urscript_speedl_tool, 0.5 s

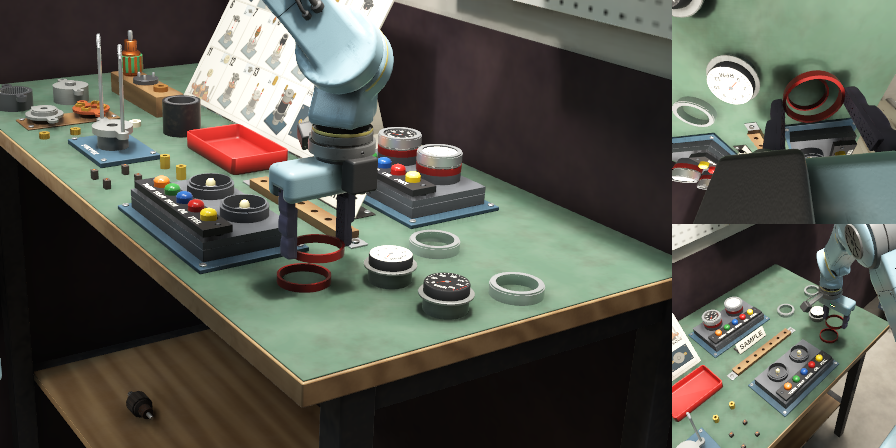R 17 439 1105, 0 100 0, -82 0 -57, 58. Camera 496, 1 36 93, 100 -3 0

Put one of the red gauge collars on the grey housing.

speedl(in_tool([-0.211, -0.013, -0.040, 0.01, 0.00, -0.15]), a=5)
rq_move(67)
